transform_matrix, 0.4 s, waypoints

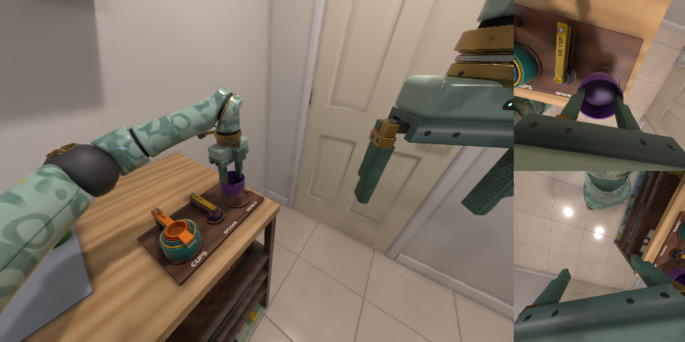R 384 -151 278, 0 0 -100, 0 100 0, 110. L 611 151 105, -1 1 -100, 90 -44 -1, 51. Base. Camera 207 13 412, 82 13 -55, 15 -99 0
right matrix: -1.000 0.000 -0.001 0.384 0.000 1.000 0.000 -0.151 0.001 0.000 -1.000 0.278; gripper: 0.110
left matrix: 0.440 0.898 -0.010 0.611 0.898 -0.440 0.005 0.151 0.000 -0.012 -1.000 0.105; gripper: 0.051
base: 0.000 0.000 0.000

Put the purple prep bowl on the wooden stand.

right matrix: -1.000 0.000 -0.001 0.383 0.000 1.000 0.000 -0.150 0.001 0.000 -1.000 0.278
left matrix: 0.440 0.898 -0.003 0.620 0.898 -0.440 -0.002 0.136 -0.004 -0.002 -1.000 0.065; gripper: 0.054
